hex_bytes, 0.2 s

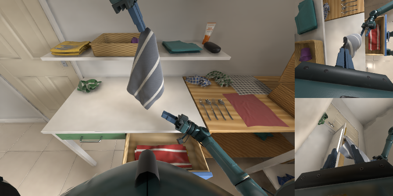R 91 443 348, -87 -24 42, -24 -55 -80, 42. L -21 63 421, 39 88 27, -25 39 -89, 2. Base. Head 0 43. Camera 1403, 0 68 73, 100 0 0

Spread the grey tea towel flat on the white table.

80580486079B7F473FA43800800800800800800FFF800800800800800
